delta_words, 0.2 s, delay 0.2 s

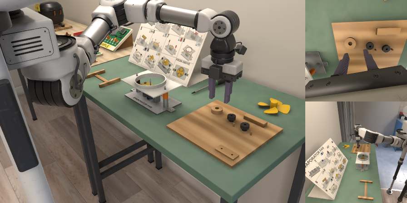R 185 413 758, 0 100 0, 76 0 -65, 40. Base. Camera 483, -3 48 88, 100 6 0

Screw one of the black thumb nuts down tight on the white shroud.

R right 30 down 19 near 31 ccw 18 B500500500
